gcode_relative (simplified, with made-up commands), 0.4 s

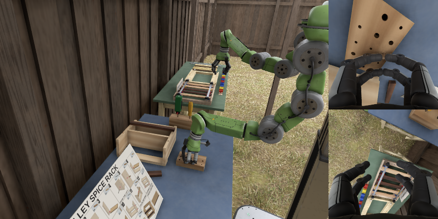R 576 -448 344, 6 -1 -100, 80 59 4, 60, tips 19 -38 146, 18 38 147, -18 38 146, -18 -38 147. L 489 243 37, 16 13 -98, -64 77 0, 3, tips 19 10 130, 18 -9 130, -18 -7 130, -18 6 130. Base. Camera 130 1119 790, 45 -78 -43, -86 -51 3

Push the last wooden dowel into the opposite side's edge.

T1 G91 G1 X0.0 Y0.0 Z0.0 A0.0 B0.0 C0.0 S59.9
T2 G91 G1 X-0.5 Y0.0 Z1.7 A0.5 B0.3 C-0.5 S0.0
T2 M100 (thumb) 0.2 -1.1 -0.2
